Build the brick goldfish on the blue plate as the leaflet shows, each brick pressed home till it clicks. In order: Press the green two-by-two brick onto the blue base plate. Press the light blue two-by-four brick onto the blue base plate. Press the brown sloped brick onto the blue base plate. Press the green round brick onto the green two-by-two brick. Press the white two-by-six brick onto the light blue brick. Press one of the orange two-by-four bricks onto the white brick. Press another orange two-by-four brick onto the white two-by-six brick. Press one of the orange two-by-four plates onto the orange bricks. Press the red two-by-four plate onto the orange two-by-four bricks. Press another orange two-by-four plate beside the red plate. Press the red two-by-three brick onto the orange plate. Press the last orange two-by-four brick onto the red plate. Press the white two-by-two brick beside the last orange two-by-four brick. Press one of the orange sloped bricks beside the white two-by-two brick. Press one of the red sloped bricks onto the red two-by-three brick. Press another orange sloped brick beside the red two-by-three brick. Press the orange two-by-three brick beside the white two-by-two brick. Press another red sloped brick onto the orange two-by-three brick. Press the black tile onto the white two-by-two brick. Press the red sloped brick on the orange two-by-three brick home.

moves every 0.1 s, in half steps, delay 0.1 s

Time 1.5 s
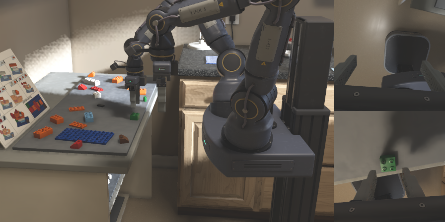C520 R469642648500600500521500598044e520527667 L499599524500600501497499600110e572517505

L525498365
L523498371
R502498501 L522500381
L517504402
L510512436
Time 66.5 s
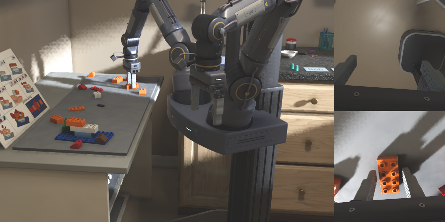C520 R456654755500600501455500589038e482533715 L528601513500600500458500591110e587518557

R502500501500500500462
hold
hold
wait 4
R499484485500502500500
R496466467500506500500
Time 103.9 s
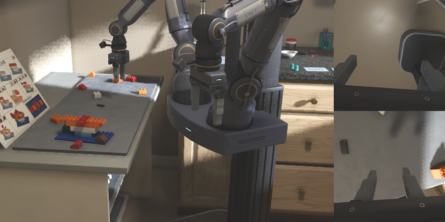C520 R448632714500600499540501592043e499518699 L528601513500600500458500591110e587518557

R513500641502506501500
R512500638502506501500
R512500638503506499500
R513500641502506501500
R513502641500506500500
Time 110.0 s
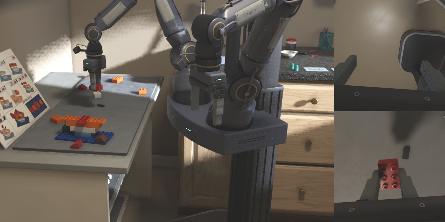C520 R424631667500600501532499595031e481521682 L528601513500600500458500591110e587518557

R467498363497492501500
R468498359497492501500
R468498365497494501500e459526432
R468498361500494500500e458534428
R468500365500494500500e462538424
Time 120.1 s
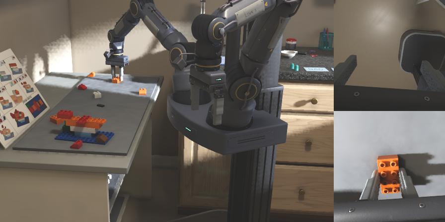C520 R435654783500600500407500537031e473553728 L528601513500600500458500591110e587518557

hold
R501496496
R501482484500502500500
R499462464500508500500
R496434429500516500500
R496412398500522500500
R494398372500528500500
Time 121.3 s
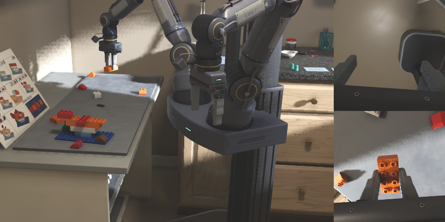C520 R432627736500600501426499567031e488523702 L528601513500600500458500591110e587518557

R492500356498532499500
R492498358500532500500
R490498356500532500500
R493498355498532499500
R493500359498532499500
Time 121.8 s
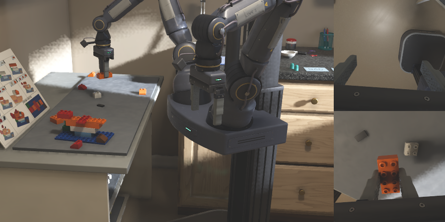C520 R429627700500600501447499585031e490519696 L528601513500600500458500591110e587518557

R492500358500534500500
R492500358499532502500
R492498358497532501500
R492498358498532499500
R492498358498532499500
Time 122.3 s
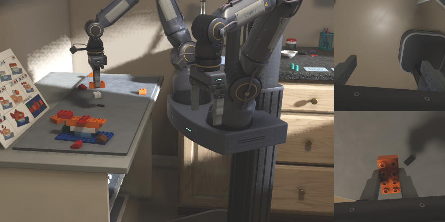C520 R427627662500600500474500597031e483520684 L528601513500600500458500591110e587518557

R493500359500532500500
R492498358499532502500
R492498358499534502500
R493498361497532501500
R493500367498530499500
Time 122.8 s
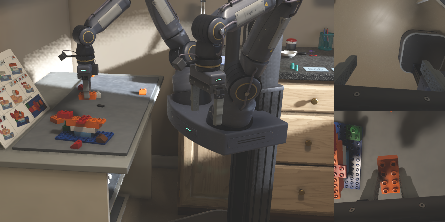C520 R425627626500600501503499600031e475524663 L528601513500600500458500591110e587518557

R492502382498526499500
R495508412499520502500
R497514444499514502500
R500524475
R500530494
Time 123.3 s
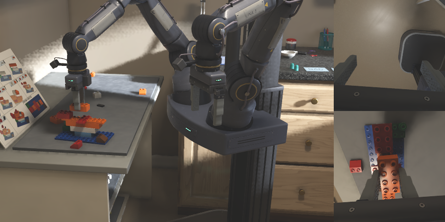C520 R423629601500600501521499598031e471531648 L528601513500600500458500591110e588518557

R501522503
hold
hold
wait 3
R501498504
hold
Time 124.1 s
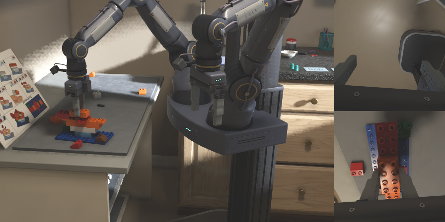C520 R423633601500600500521500598031e470532647 L528601513500600500458500591110e588518557

R501500504
hold
hold
hold
R501504503
R499508502498502499500
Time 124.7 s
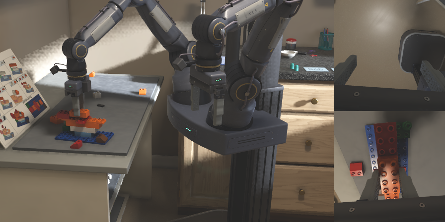C520 R423633602500600500521500598031e470532647 L528601513500600500458500591110e588518557

R499512502
R499510502
hold
R501502503
hold
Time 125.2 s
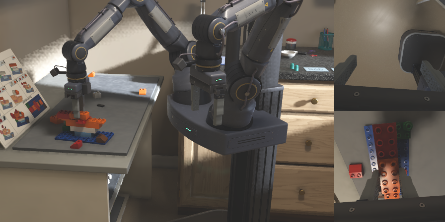C520 R423635602500600500522500598031e469533647 L528601513500600500458500591110e587518557

hold
R503508503
R503516503
R503522503
R505528504
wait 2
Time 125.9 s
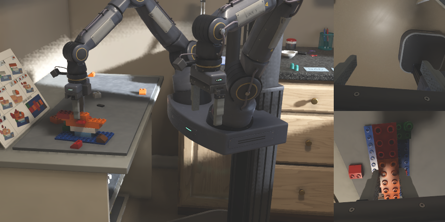C520 R423636602500600499522501598031e469533647 L528601513500600500458500591110e587518557

R503510503
R501500503501500498510
R501498503
hold
hold
hold
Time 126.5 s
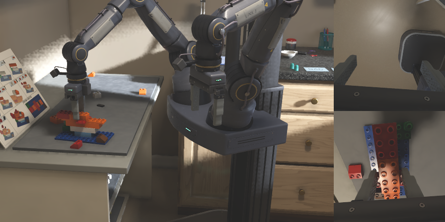C520 R423636602500600500522500598041e469533647 L528601513500600500458500591110e588518557

hold
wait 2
R501482503
R501464503500500500503
R500442506
R501434517500498500500
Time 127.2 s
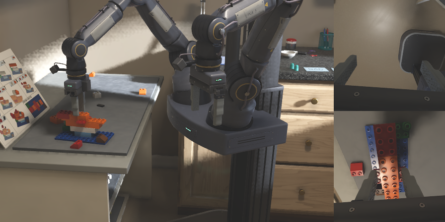C520 R423630602500600500522500598041e471530649 L528601513500600500458500591110e588518557

R500446546499492502500
R498470577500486500500
R498490611500482500500
R497498632500478500500
R496498646500476500500
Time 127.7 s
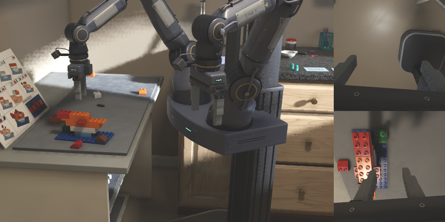C520 R422622623500600499509501600044e476524665 L528601513500600500458500591110e587518557

R496498646500476500500
R497500644500476500500
R497500644503476499500
R497500644503476499500
R496498646502476501500
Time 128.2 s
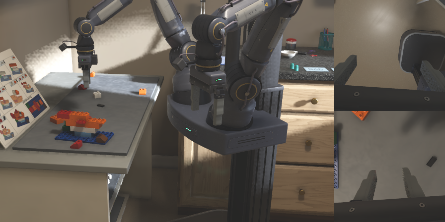C520 R421622661500600500487500599044e482521684 L528601513500600500458500591110e587518557

R495500644500476500500
R496504642500476500500
R496526642500476500500
R498552642502476501500
R496578633502476501500
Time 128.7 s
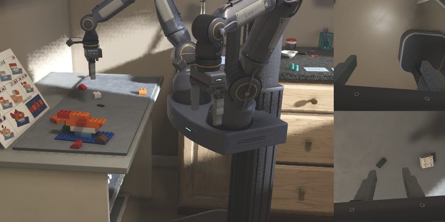C520 R419628698500600499467501594044e482523694 L528601513500600500458500591110e587518557

R497586619502480501500
R499574586500486500500
R500552557499490502500
R501522523
R502506507
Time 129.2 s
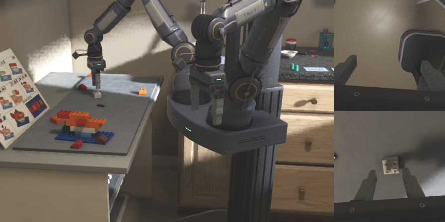C520 R419644718500600499456501590044e473531701 L527601513500600500458500591110e587518557

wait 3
R502498501
hold
R501498498
hold
R503498499
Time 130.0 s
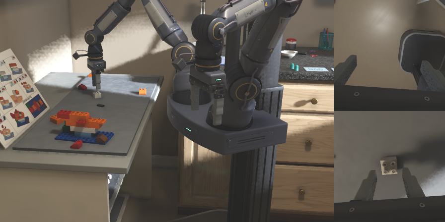C520 R419644717500600500456500590044e473531701 L528601513500600500458500591110e587518557

hold
hold
R502508501
R502520501501498498500
R502534501
R502538501
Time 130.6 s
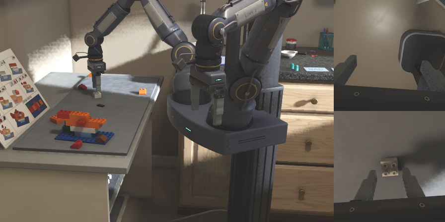C520 R419648717501600500455500589044e470533701 L528601513500600500458500591110e587518557

R504534499
R503524499501500503460
R502514501499500502460
R502504501500500500460
R502500501500500500463
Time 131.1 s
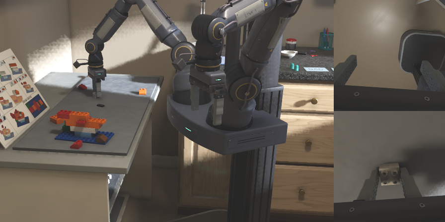C520 R419654717500600500455500589031e468536702 L528601513500600500458500591110e587518557

hold
hold
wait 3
R503484484500504500500
R505464464500506500500
R510432430500512500500
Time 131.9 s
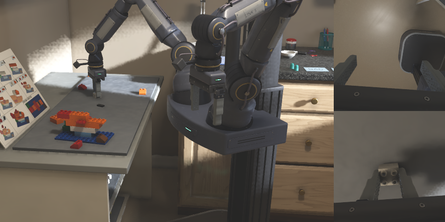C520 R419652715500600500456500590031e469533700 L527601513500600500458500591110e587518557

R516410398500516500500
R520398374500520500500
R521402364500522500500
R523422358501524498500
R523448358499524497500
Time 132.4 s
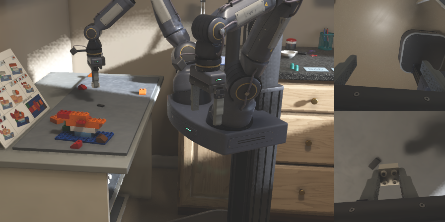C520 R423629687499600501471499596031e485520690 L528601513500600500458500591110e587518557

R521474358498524499500
R521492359498524499500
R521500358500524500500
R520500355500524500500
R521498358498524499500
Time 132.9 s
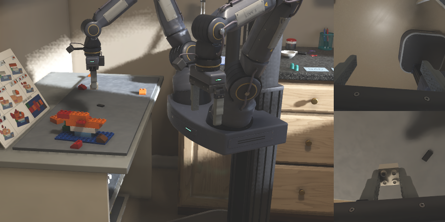C520 R428625650500600501492499600031e483519678 L528601513500600500458500591110e587518557

R521498358498524499500
R521498358497524501500
R522500362499522502500
R520500374499520502500
R518502388498520499500
